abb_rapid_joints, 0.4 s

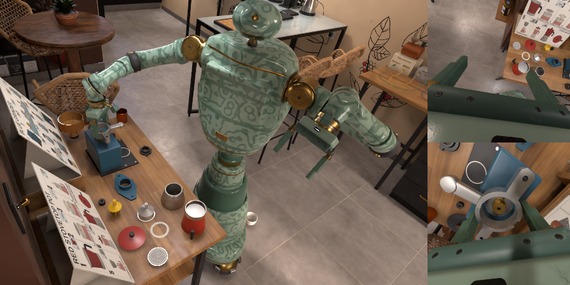R joints 30 62 -26 99 107 -119 126, 411 -438 181, -1 0 -100, 91 42 -1, 78. L joints 9 79 31 136 123 -103 -119, 378 342 464, 62 -22 -75, -29 -96 4, 110. Torso joints 419. Base. Camera 1052 425 1005, -69 -35 -63, -54 83 14
T_ROB_R: MoveAbsJ [29.5,62.5,-26.2,99.2,106.8,-119.2,125.6], vmax, fine, tool0;
T_ROB_R: g_MoveTo 77.6;
T_ROB_L: MoveAbsJ [9.2,78.9,30.5,136.0,123.0,-103.3,-119.4], vmax, fine, tool0;
T_ROB_L: g_MoveTo 110.0;
Set_torso [419.1];
Set_base [0.0,0.0,0.0];

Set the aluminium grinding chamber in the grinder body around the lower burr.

T_ROB_R: MoveAbsJ [27.0,60.6,-25.9,97.4,102.3,-115.8,122.5], vmax, fine, tool0;
T_ROB_R: g_MoveTo 67.7;
T_ROB_L: MoveAbsJ [9.1,78.8,30.6,136.0,123.0,-103.4,-119.4], vmax, fine, tool0;
